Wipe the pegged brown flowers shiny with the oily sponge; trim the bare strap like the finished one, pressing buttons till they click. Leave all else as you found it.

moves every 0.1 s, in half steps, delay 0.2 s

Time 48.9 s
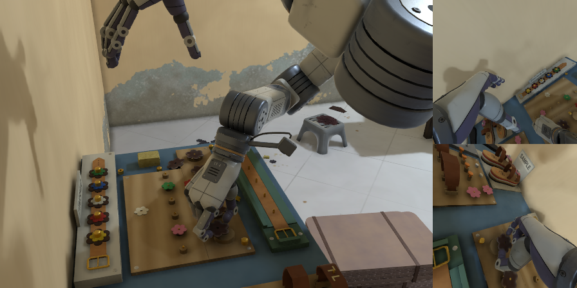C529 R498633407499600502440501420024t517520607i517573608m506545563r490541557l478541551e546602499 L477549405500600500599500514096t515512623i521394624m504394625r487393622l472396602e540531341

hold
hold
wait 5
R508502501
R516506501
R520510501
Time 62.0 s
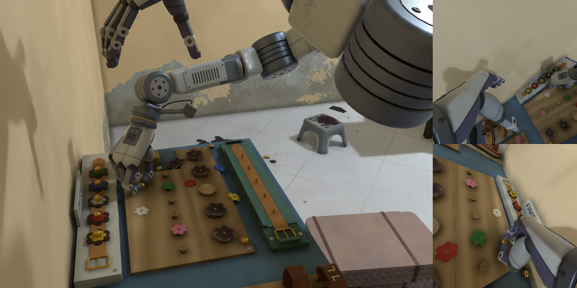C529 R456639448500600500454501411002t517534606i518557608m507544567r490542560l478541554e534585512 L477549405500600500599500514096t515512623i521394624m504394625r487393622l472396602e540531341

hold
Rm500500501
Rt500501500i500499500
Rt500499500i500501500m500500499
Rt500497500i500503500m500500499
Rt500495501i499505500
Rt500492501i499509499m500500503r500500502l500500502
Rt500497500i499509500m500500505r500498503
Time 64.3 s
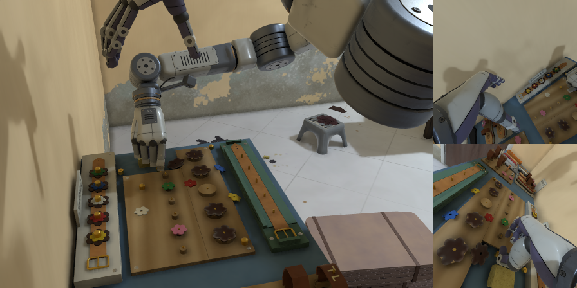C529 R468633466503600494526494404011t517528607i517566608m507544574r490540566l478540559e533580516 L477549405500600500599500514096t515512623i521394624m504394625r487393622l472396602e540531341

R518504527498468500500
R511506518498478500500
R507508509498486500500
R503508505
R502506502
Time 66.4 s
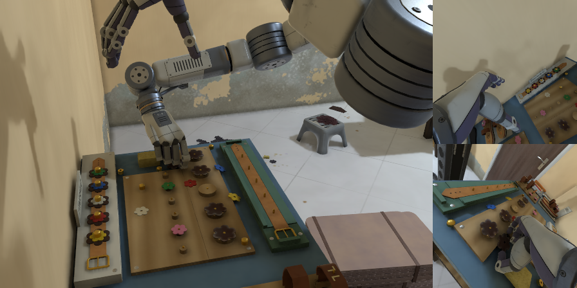C529 R473640474505600493555491417028t516517607i516577607m507544574r490540566l478540559e531579512 L477549405500600500599500514096t515512623i521394624m504394625r487393622l472396602e540531341

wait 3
Ri499501500
hold
Rt501505500i501495500
Ri501495500
hold
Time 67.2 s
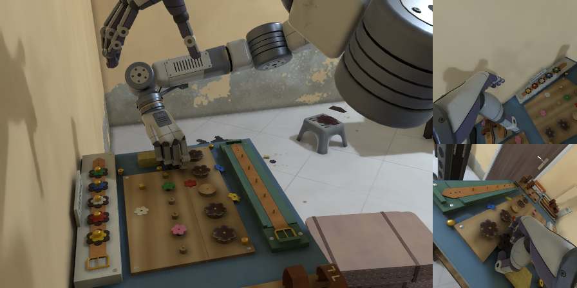C529 R473640474505600493555491417028t516517607i516577607m507544574r490540566l478540559e531579512 L477549405500600500599500514096t515512623i521394624m504394625r487393622l472396602e540531341

Rt500503500i500495500
Rt500500499i500498500r500500499
Rt500502499i501496499m500500497r500500497l501500498
Rt500503499
Rt500505499i501495499m500500497r500500497l501501497
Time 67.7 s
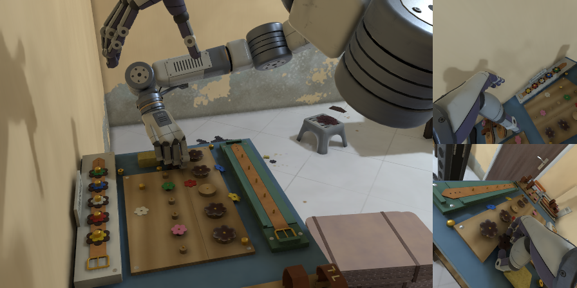C529 R473640474505600493555491417023t517520607i517573608m507544574r490540566l478540559e531579512 L477549405500600500599500514096t515512623i521394624m504394625r487393622l472396602e540531341

Rm500500497r500500497
Rm500500497r500500497l501500498
Rm500500497r500500497l500500498
R500500500m500500497r500500497l500500498
R500496500
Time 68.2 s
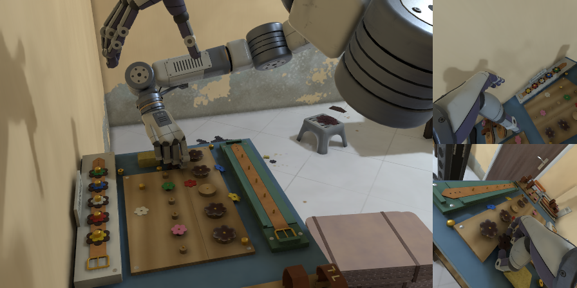C529 R473640474505600493555491417023t516520607i517573608m507544569r490540561l479540555e531579512 L477549405500600500599500514096t515512623i521394624m504394625r487393622l472396602e540531341

R500490500i500494498m500500497r500501497l500501498
R500482498500500502500
R503476492499500504500m500500497l500501498
R514476478497500506500
R525480462494500509500m500501498r500501499
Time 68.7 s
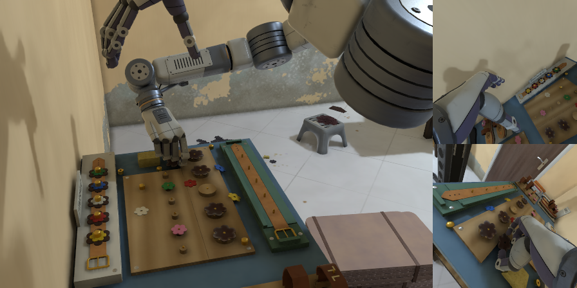C529 R473636473504600493555492417023t516520607i516573608m507544565r490541557l478541552e531579514 L477549405500600500599500514096t515512623i521394624m504394625r487393622l472396602e540531341

R535486445494500513500
R544492432493502515500
R552494421491502515500r499501499
R554494420491502517500
R549494425491500517500
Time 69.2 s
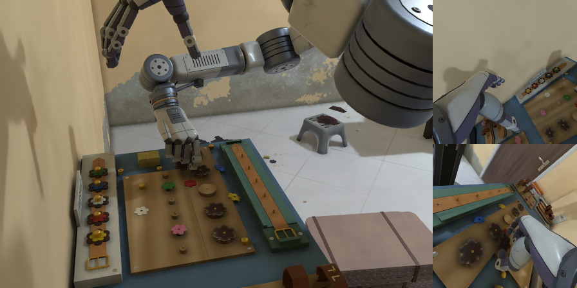C529 R482633459493599488555494417024t516520607i517573608m507545563r490542556l478542551e539586521 L477549405500600500599500514096t515512623i521394624m504394625r487393622l472396602e540531341

R541494436494500513500e519516507
R531496448494500509500
R522500463495500507500
R516504476497500506500
R511504486
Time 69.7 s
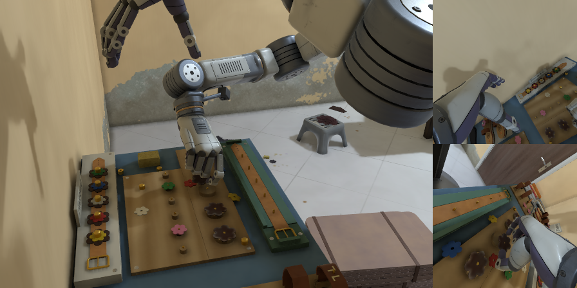C529 R491632443482597483555496417024t516520607i517573608m507545563r490542556l478542551e544590522 L477549405500600500599500514096t515512623i521394624m504394625r487393622l472396602e540531341

R506504491
R503504496498500500500
hold
hold
hold
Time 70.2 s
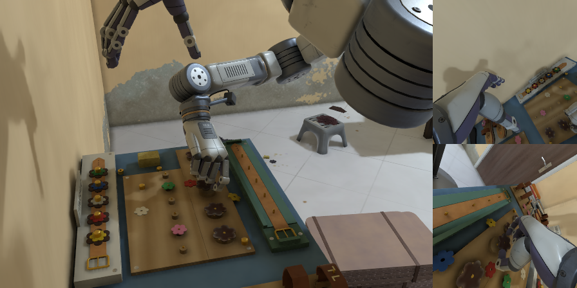C529 R493633441481597482555496417024t516520607i517573608m507545563r490542556l478542551e545592522 L477549405500600500599500514096t515512623i521394624m504394625r487393622l472396602e540531341

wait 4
R499504506
R500508510
R502512512
R502512511
R501512508
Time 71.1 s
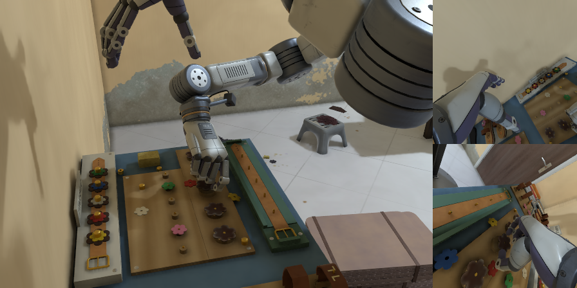C529 R493634442481597482555496417024t516520607i517573608m507545563r490542556l478542551e545592522 L477549405500600500599500514096t515512623i521394624m504394625r487393622l472396602e540531341

R499510504
R500508502
R498506500
R498504498
R501504496
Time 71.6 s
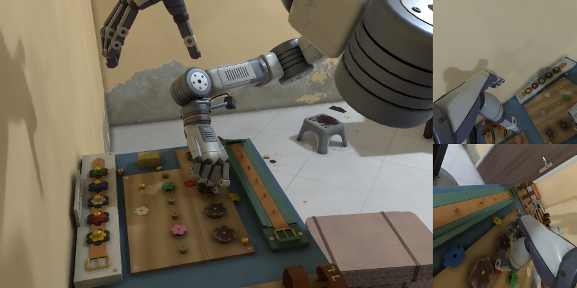C529 R493636444481597482555496417024t516520607i517573608m507545563r490542556l478542551e546592523 L477549405500600500599500514096t515512623i521394624m504394625r487393622l472396602e540531341

R502504498
hold
hold
R500504502
R500504500
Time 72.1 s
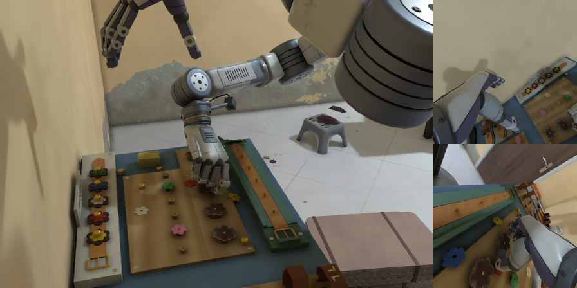C529 R493636443481596482555496417024t516520607i517572607m507545563r490542556l478542551e546593523 L477549405500600500599500514096t515512623i521394624m504394625r487393622l472396602e540531341

hold
hold
R500500500
R500498498
hold
hold
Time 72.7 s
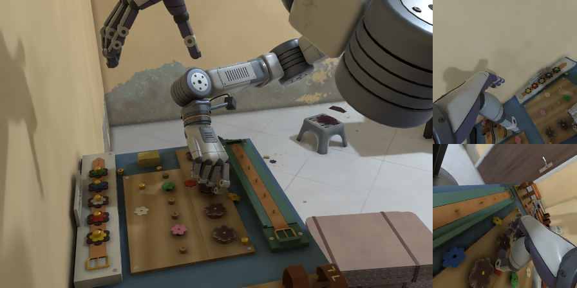C529 R493636443481596482555496417024t516520607i517572607m507545563r490542556l478542551e546592523 L477549405500600500599500514096t515512623i521394624m504394625r487393622l472396602e540531341

R502500498
R502502500
R500504502
R497504504
R496504501
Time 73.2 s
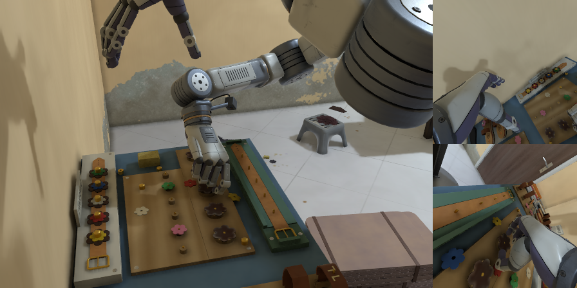C529 R493636443481596482555496417024t516520607i517572607m507545563r490542556l478542551e546593523 L477549405500600500599500514096t515512623i521394624m504394625r487393622l472396602e540531341

R498502498
hold
R500502498
hold
hold
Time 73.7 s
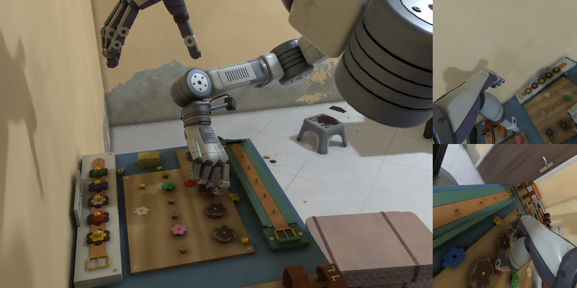C529 R493637443481597482555496417024t517520607i517573608m507545563r490542556l478542551e546593523 L477549405500600500599500514096t515512623i521394624m504394625r487393622l472396602e540531341

R500502500
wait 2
Rt500502499i501497499
Rt501500500i500499500
Rt500498500i500502500
Rt499496500i499504500
hold
Rm500499504r500500503l500499502
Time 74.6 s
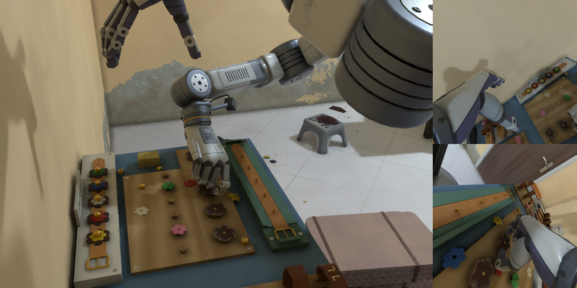C529 R493637443481597482555496417025t517519607i517573608m507545563r490542556l478542551e546593523 L477549405500600500599500514096t515512623i521394624m504394625r487393622l472396602e540531341

Rm500499506r500499504l501497503
Rr501497504l501498505
R500494500m500500506r500499505l500499503
R500486500m500500506r500500504l500500502
R493478505502502498500r500500504l500500502
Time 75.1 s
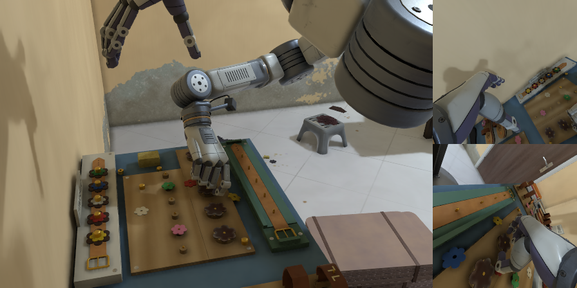C529 R493637443481597482555496417029t516516607i516577608m507544568r490540560l479539555e546593523 L477549405500600500599500514096t515512623i521394624m504394625r487393622l472396602e540531341

R481472515503506496500r500500502
R464474533503512492500r500500502l501500502
R445482548506516489500r500500502
R431490560506518487500l501500502
R420492566508520487500
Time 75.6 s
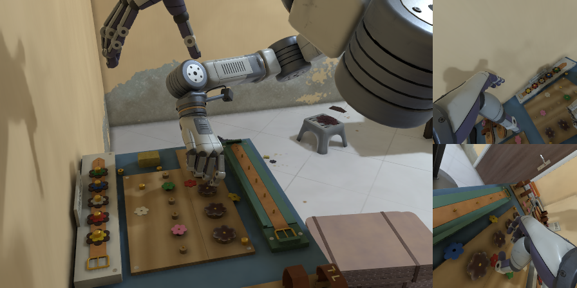C529 R489632446482597484552496414029t516516607i516577608m507544574r490540565l478539558e544590524 L477549405500600500599500514096t515512623i521394624m504394625r487393622l472396602e540531341

R417492571509522485500l500500501
R415492573511524486500
R422492568510522487500
R431494562510520491500
R443496549507516493500
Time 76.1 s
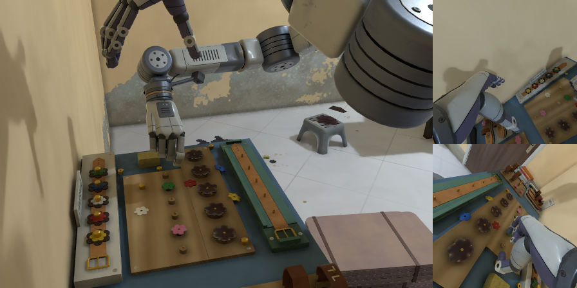C529 R468629466494600494533496406029t516516607i516577608m507544574r490540566l479539560e534580518 L477549405500600500599500514096t515512623i521394624m504394625r487393622l472396602e540531341

R457500539507512495500
R469504525507508497500
R481508517504504499500
R491508507502502498500
R497506504
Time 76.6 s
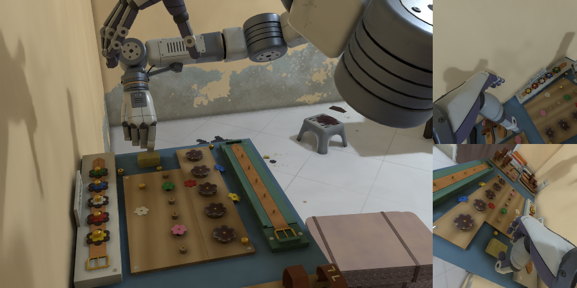C529 R457629476499600500522500402029t516516607i516577608m507544574r490540566l479539560e527572510 L477549405500600500599500514096t515512623i521394624m504394625r487393622l472396602e540531341

hold
hold
hold
R498510500
R498520500
R498528500
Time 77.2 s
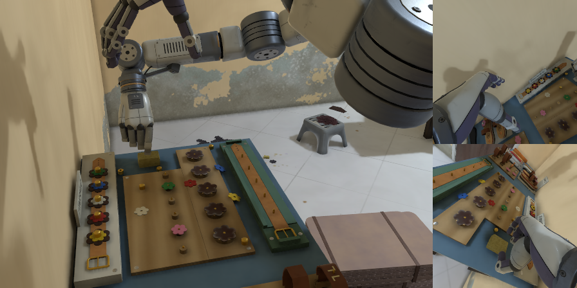C529 R456630477500600500521500402029t516516607i516577608m507544574r490540566l479539560e526572509 L477549405500600500599500514096t515512623i521394624m504394625r487393622l472396602e540531341

R500532502
R500530500
R500526500
R500516500500500502500
R500510500
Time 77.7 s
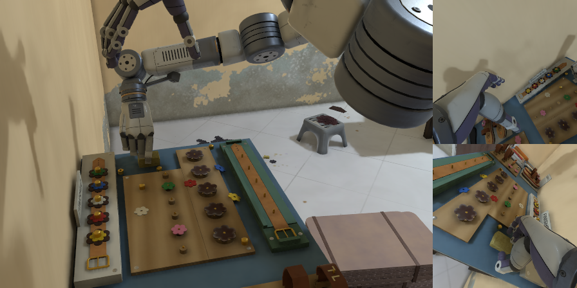C529 R456637477500600500521500402029t516516607i516577608m507544574r490540566l479539560e525572505 L477549405500600500599500514096t515512623i521394624m504394625r487393622l472396602e540531341

hold
hold
hold
Rt502512500i502488500
hold
Ri502488500
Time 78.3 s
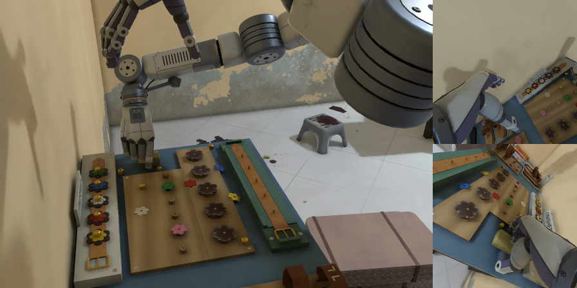C529 R456639477499600500521500402029t516517607i516576608m507544574r490540566l479539560e525573504 L477549405500600500599500514096t515512623i521394624m504394625r487393622l472396602e540531341

Rt501506500
Rt500504499
Rt500505499i500497499
Rt499498498i500495498r500500499
Rt500502498i501491497m500500497r500500497l500500498
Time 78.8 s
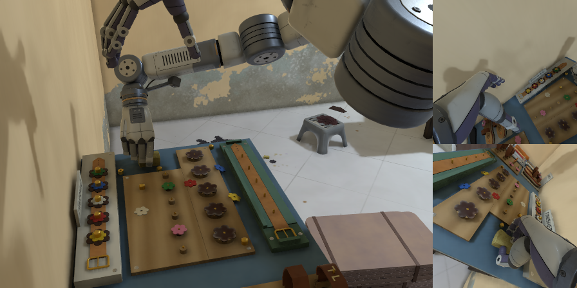C529 R456639477499600500521500402012t517528607i518565608m507544574r490540566l479539560e525573504 L477549405500600500599500514096t515512623i521394624m504394625r487393622l472396602e540531341

Rt501505497i502489496l501500497
Rm500500497r500500497
Rt501507498i502492497m500500497r500500497l501501497
Ri501493498m500500497r500500497
Rt500504499i500494499m500500497r500500497l500500498
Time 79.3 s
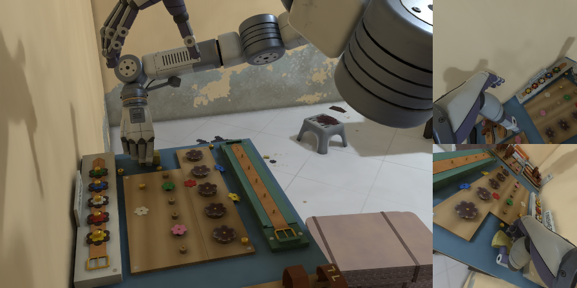C529 R456639477499600500521500402007t518529605i519558607m507544571r490540563l479539557e525573504 L477549405500600500599500514096t515512623i521394624m504394625r487393622l472396602e540531341

Ri500495499m500500497r500500497l500500498
Rt500502499m500500497l500500498
Rt500501500i501496499r500501498
R500496500m499500500r500502500l500501500
R500488500m500500502r500501502l500500502
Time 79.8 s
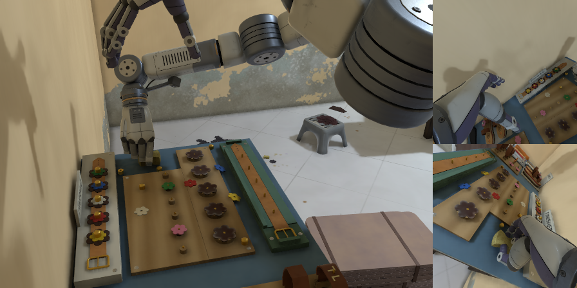C529 R456639477499600500521500402004t518532606i518558608m507544566r490540559l479540553e525573504 L477549405500600500599500514096t515512623i521394624m504394625r487393622l472396602e540531341

R500480500t499501499m500500503
R501472496500502500500m500500504r500500503l500499503
R509466485498506500500
R519464469498510500500t500501499i500496498m500500503r500500502e524520549
R535474447500514500500l501500501e530530552
